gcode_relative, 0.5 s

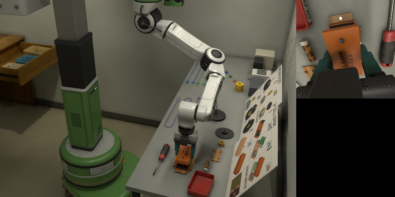R 604 -384 58, 0 0 -100, -100 4 0, 59. Base. Camera 774 -1530 1008, -24 83 -50, 96 28 -1

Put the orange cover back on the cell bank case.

G91 G1 X-0.8 Y-0.2 Z-10.4 A0.0 B0.0 C0.0 S49.4
